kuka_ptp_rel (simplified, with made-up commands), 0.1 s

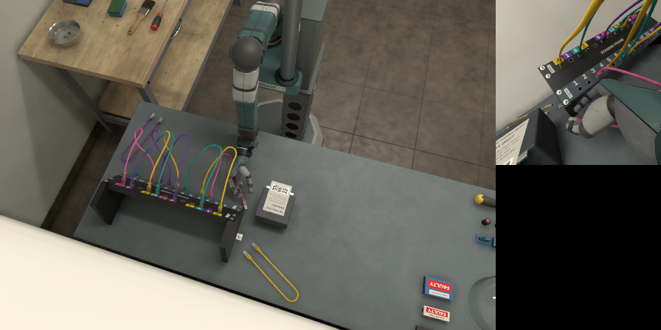R joints -95 59 117 -69 78, -24 595 885, -64 68 -35, 73 68 -2, 12, tips 15 28 124, 15 66 125, 6 44 74. Torso joints 672. Base. Camera -208 936 2090, 16 -34 -93, -95 -30 -5

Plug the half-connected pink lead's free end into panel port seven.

PTP_REL {A1 -0.06, A2 0.91, A3 -0.96, A4 0.04, A5 0.02}
GRIP(12.3)
